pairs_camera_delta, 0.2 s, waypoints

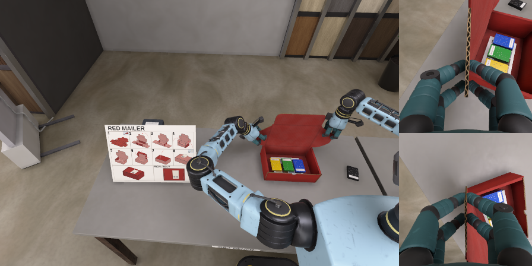R 617 8 1032, 2 65 76, -42 70 -58, 0, tips 19 -5 130, 19 7 131, -19 7 131, -19 -5 130. L 308 20 1079, 71 26 66, 31 72 -62, 0, tips 19 10 130, 19 -3 130, -19 -4 130, -19 10 130. Base. Camera 986, -1 -66 -75

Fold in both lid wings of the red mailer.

R: position x=-7 y=+10 z=-8 rotation rx=+1.1 ry=+10.1 rz=+12.4 thumb thumb_x=+0 thumb_y=+26 thumb_z=-18 index index_x=+0 index_y=-39 index_z=-32 middle middle_x=+0 middle_y=-38 middle_z=-31 ring ring_x=+0 ring_y=+37 ring_z=-31 | L: position x=+6 y=+10 z=-8 rotation rx=+0.7 ry=-9.7 rz=-12.5 thumb thumb_x=+0 thumb_y=-13 thumb_z=-6 index index_x=+0 index_y=+20 index_z=-12 middle middle_x=+0 middle_y=+19 middle_z=-11 ring ring_x=+0 ring_y=-19 ring_z=-10 | base forward=+0 left=+0 turn_left=+0.0
